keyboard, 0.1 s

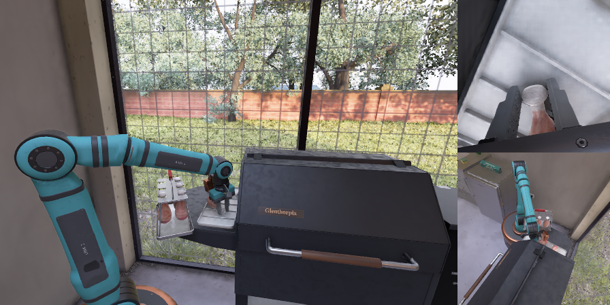R -22 510 852, 5 99 13, -81 11 -57, 31. Base. Camera 1380, 0 26 97, 100 -1 0

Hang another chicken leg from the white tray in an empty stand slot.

> x9
